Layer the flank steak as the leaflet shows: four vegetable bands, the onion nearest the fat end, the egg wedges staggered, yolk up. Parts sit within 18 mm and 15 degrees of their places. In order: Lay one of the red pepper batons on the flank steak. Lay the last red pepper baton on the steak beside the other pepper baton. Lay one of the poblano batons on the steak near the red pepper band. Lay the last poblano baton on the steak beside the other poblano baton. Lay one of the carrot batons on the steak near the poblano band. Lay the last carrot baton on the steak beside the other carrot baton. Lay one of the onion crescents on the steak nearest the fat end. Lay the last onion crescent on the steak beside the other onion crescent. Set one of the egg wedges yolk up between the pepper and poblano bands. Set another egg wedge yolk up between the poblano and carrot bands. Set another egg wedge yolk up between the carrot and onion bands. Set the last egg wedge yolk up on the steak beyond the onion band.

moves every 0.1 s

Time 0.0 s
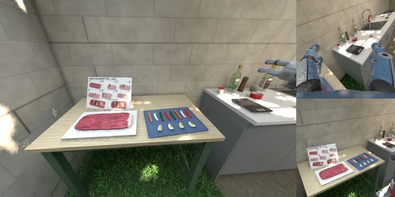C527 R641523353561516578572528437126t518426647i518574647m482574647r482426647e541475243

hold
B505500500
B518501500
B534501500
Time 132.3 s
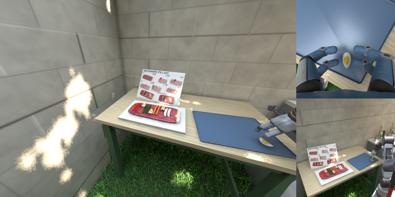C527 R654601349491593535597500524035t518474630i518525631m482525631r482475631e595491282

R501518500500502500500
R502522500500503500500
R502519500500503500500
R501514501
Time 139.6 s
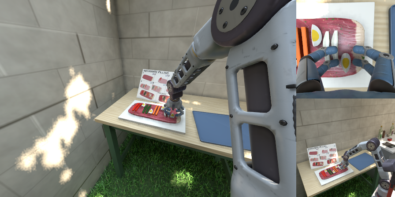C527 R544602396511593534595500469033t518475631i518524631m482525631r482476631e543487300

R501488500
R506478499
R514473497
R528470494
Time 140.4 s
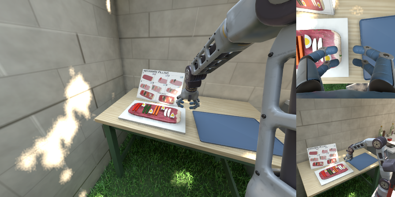C527 R566584391511593534595500468033t518475631i518524631m482525631r482476631e551481287

R543485490
R537487492
R530489493500501499500
R522493495499502499500
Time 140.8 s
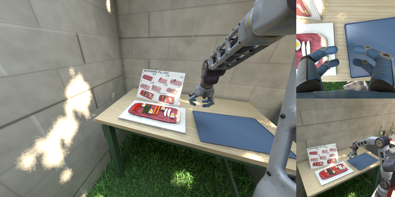C527 R582578387512593534594500467033t518475631i518524631m482525631r482476631e555480283

R515496497
R507498499
R502499499
hold
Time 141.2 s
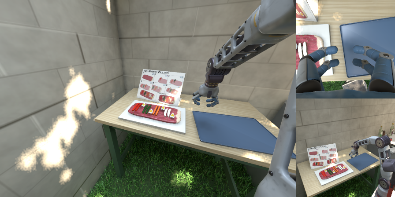C527 R586577386513593533594500466033t518475631i518524631m482525631r482476631e556480282

hold
hold
hold
hold
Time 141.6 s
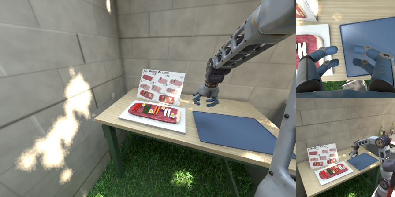C527 R586577386513593533594499466033t518475631i518524631m482525631r482476631e556480282

hold
hold
hold
hold
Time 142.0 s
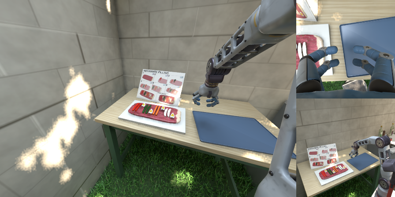C527 R586577386513593533594499466033t518475631i518524631m482525631r482476631e556480282

done
